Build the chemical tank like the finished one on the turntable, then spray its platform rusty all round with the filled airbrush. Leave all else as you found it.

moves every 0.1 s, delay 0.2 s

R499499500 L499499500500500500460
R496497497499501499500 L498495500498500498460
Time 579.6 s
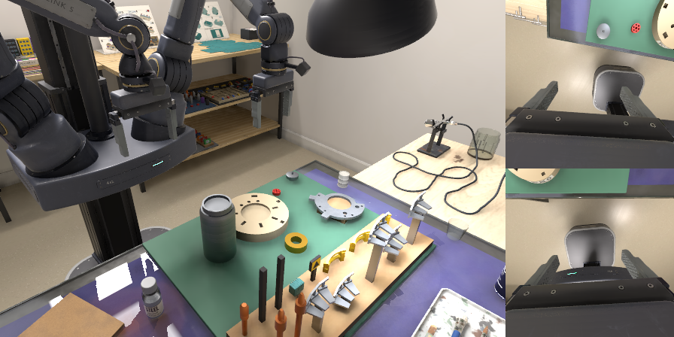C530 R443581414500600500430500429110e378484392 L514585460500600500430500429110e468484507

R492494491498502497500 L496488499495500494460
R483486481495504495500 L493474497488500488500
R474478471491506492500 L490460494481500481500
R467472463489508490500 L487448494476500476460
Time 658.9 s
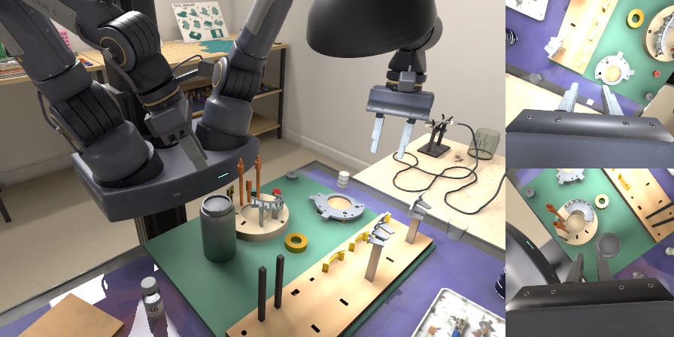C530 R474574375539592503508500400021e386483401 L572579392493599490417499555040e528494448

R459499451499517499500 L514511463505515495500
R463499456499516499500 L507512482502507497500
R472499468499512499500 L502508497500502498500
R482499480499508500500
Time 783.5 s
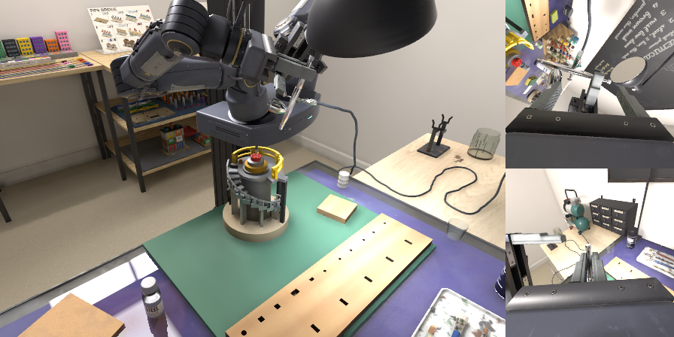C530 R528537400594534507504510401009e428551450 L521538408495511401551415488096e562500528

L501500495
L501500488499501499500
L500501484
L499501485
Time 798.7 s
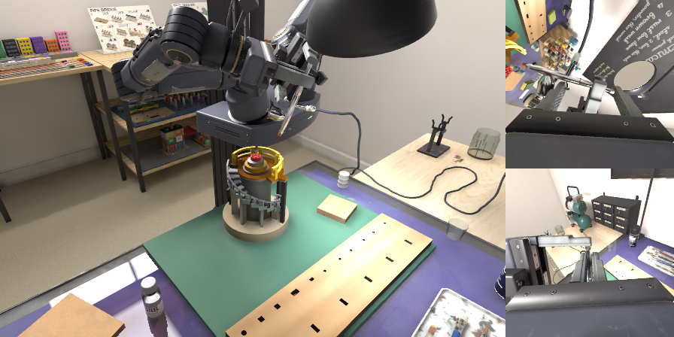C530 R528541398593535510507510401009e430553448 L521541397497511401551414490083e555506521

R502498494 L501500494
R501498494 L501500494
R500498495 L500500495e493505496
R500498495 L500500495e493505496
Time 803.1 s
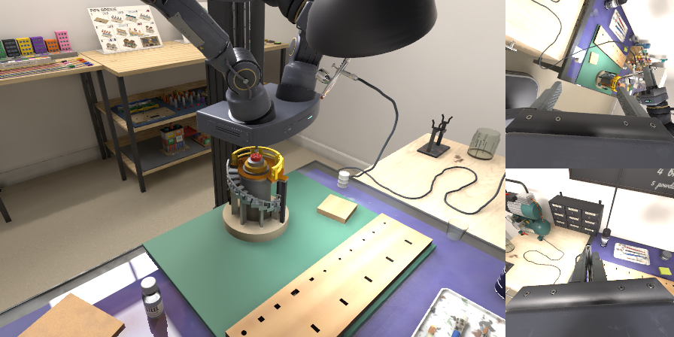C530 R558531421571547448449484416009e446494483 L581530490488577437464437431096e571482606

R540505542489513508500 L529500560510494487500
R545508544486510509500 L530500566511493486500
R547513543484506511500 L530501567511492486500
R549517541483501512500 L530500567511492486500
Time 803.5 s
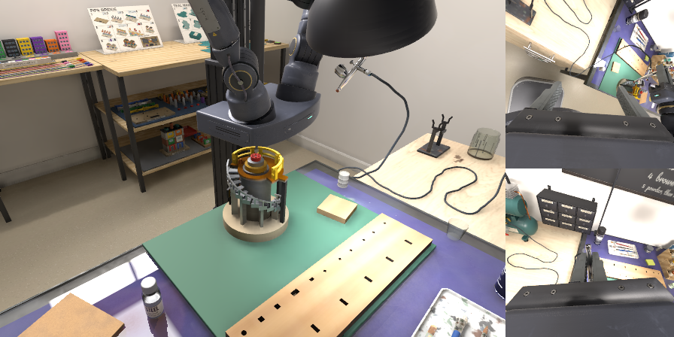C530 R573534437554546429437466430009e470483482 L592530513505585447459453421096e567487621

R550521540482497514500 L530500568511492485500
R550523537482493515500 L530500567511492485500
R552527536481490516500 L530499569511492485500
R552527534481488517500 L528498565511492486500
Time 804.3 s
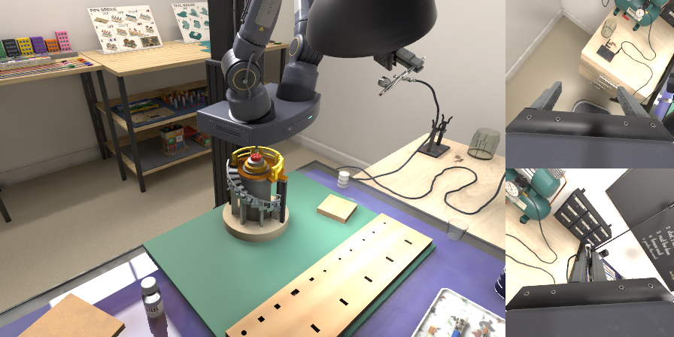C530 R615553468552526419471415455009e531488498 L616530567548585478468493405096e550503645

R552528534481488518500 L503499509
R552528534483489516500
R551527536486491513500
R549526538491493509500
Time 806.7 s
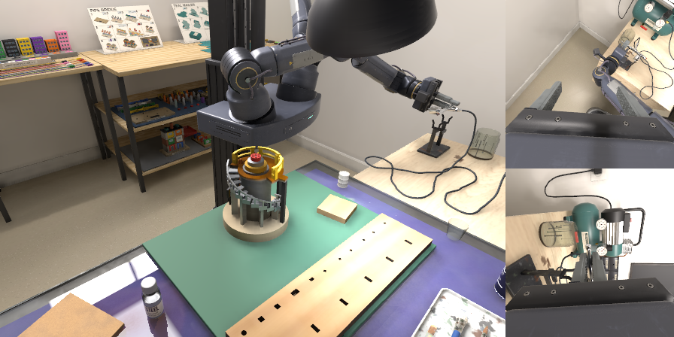C530 R672594512564515425510401489009e571546529 L619530574553583484471500404096e547504646

hold
R499500500
R499506499
R498513499499499500500
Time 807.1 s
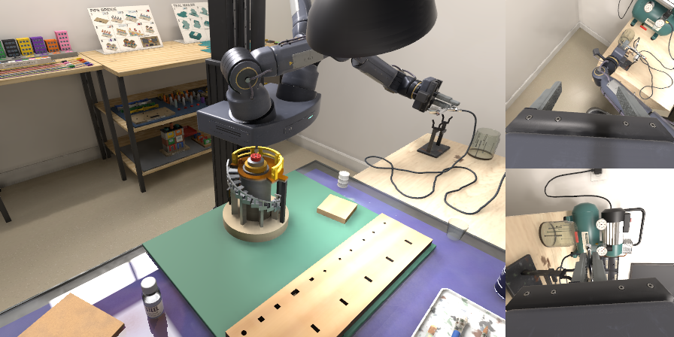C530 R672594512564515425510401489009e571546529 L619530574553583484471500404096e547504646

R498518499
R498518500
R499517500
R499514500
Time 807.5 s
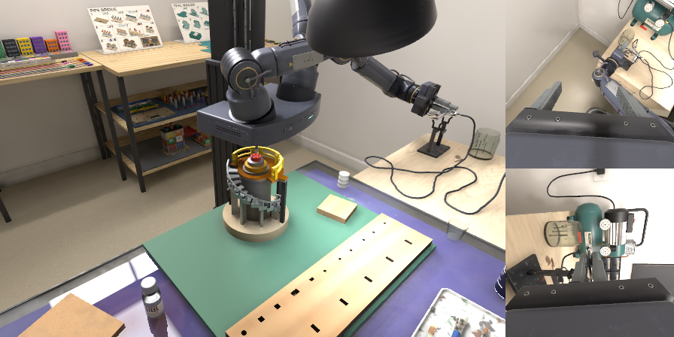C530 R672599511565515425511401490009e571551530 L619530574553583484471500404096e547504646

R499509499500499500500
hold
R498499500
hold
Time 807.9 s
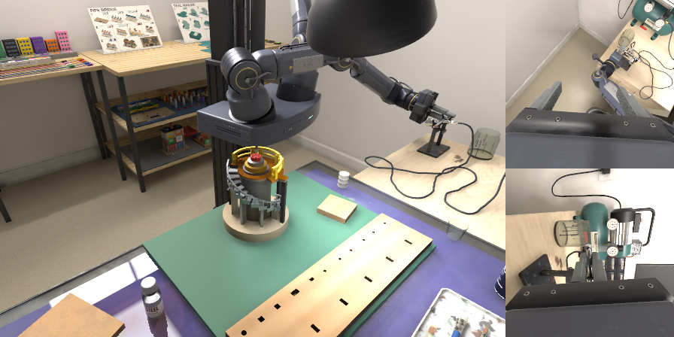C530 R672605511565515426511401490009e572554530 L619530574553583484471500404096e547504646

R499499500500500500520
hold
hold
hold
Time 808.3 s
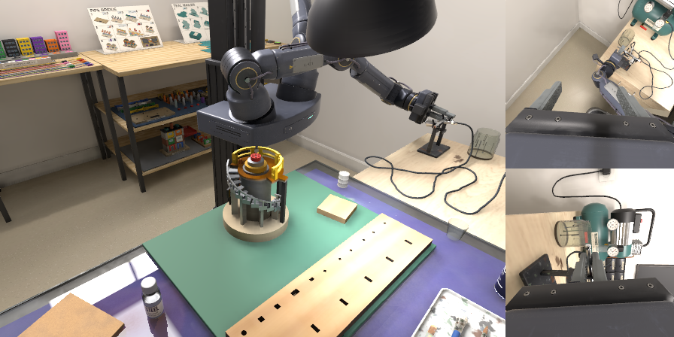C530 R672605511565515426511401490009e571554530 L619530574553583484471500404096e547504646

hold
hold
hold
hold
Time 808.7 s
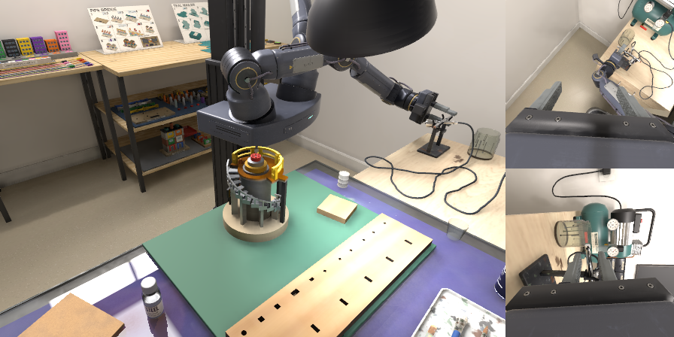C530 R672605511565515426511401490029e571554530 L619530574553583484471500404096e547504646

hold
hold
R498499501
R493498506
R488496512
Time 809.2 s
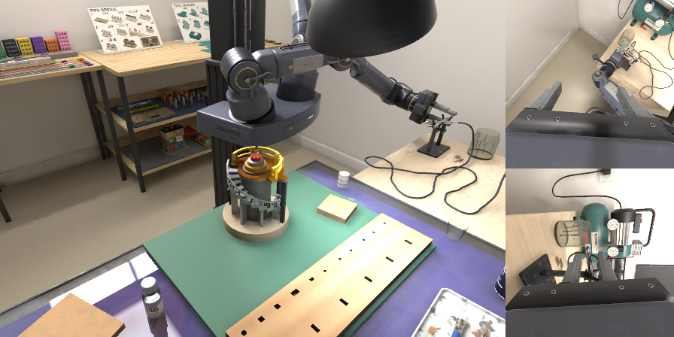C530 R672605511565515426511401490029e571554530 L619530574553583484471500404096e547504646

R482494519
R478491524
R475485527e493479512
R475476528
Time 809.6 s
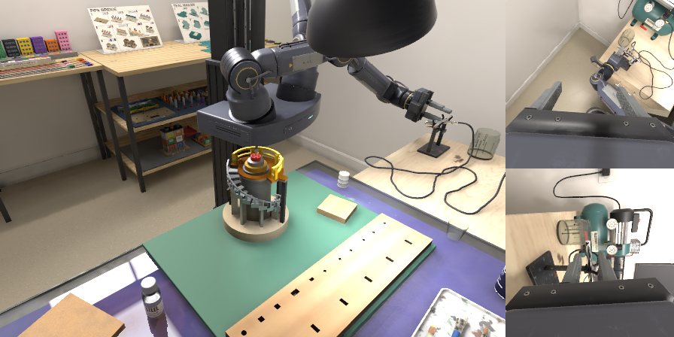C530 R667604517566515426511401490029e569548534 L619530574553583484471500404096e547504646

R475470528
R475468527
R480475521
R486483514
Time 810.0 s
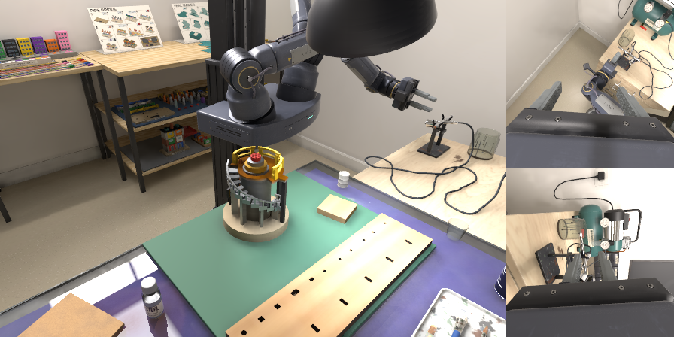C530 R657594529566515426511401490029e564536539 L619530574553583484471500404096e547504646

R492491506
R497496502
hold
hold
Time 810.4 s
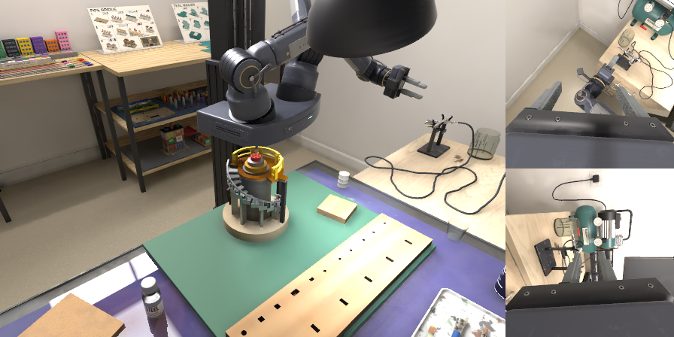C530 R652588534565515426511401490029e562532541 L619530574553583484471500404096e547504646

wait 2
R499499498
hold
R498499498
hold
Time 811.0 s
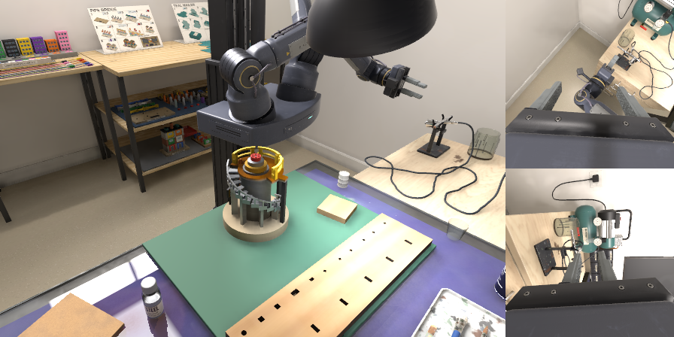C530 R652588534565515426511401490029e562532540 L619530574553583484471500404096e547504646

hold
hold
hold
hold
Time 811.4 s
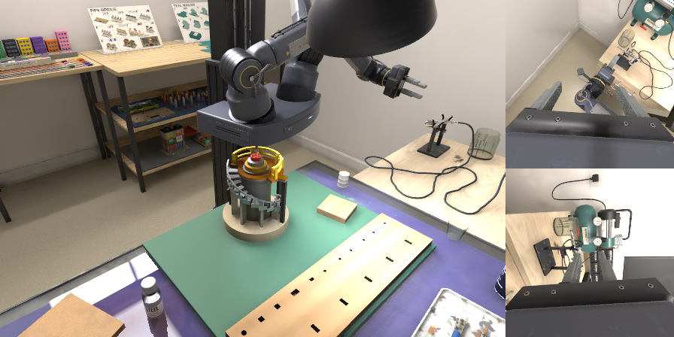C530 R652588533565515426511401490029e562532540 L619530574553583484471500404096e547504646

hold
hold
hold
hold
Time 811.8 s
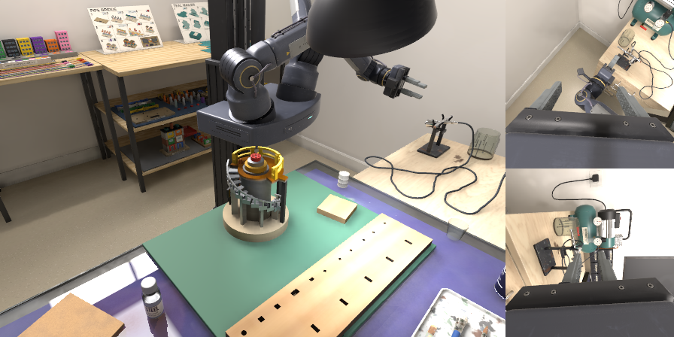C530 R652588533565515426511401490029e562532540 L619530574553583484471500404096e547504646

hold
hold
hold
hold
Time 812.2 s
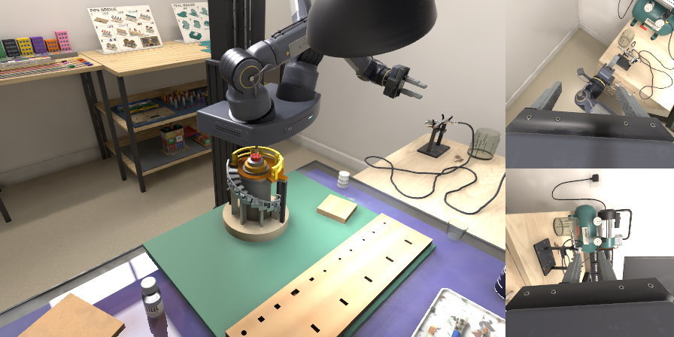C530 R652588533565515426511401490029e562532540 L619530574553583484471500404096e547504646

done
